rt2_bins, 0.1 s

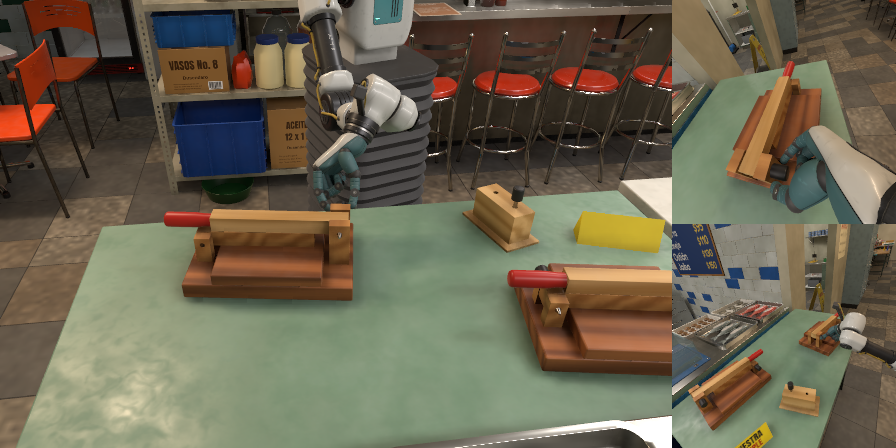R 616 -386 940, 73 -13 -67, -42 -86 -30, 17, tips 14 26 124, 15 69 125, 7 45 64, -10 43 57, -22 41 51. Base. Camera 1381 -745 1479, -75 34 -57, 41 91 0

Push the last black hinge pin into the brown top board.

0 128 128 128 128 128 128 203 128 128 128 128 127 128 128 128 129 128 128 128 128 128 128 128 128 128
